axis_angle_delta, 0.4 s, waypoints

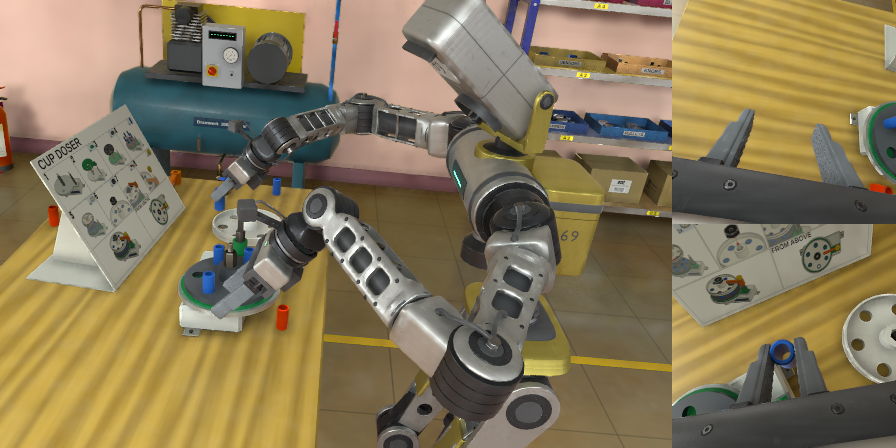R 572 -240 182, 61 -20 -76, -31 -95 0, 22. L 479 260 241, 67 -6 -74, -8 -100 0, 60. Base. Camera 363 1054 761, -4 -90 -44, -100 0 9

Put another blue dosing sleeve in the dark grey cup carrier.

right position: -3.0 14.7 3.7; rotation: 0.04 0.02 1.00 7.5; gripper: 1.8
left position: 0.0 0.0 0.0
base: 0.0 0.0 0.0
